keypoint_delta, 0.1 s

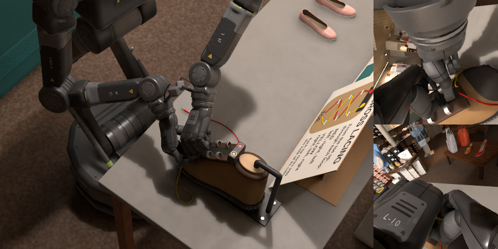R 77 1489 879, 82 52 -24, -39 20 -90, 9, tips 17 29 106, 18 62 108, 6 43 70, -10 40 61, -22 40 55. L 92 1470 865, 41 80 -44, 66 8 75, 0, tips 17 -39 106, 20 -51 108, 6 -44 63, -10 -41 57, -22 -41 52. Base. Camera 1591, 3 84 55, 100 -3 0

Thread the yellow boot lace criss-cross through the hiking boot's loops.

R495500502501494493505492501t500503500i500500500m500500502r500500502l500500503 L498499502509491492509491492t501497499i501504497m500500500r499499500l500500500 B500500500
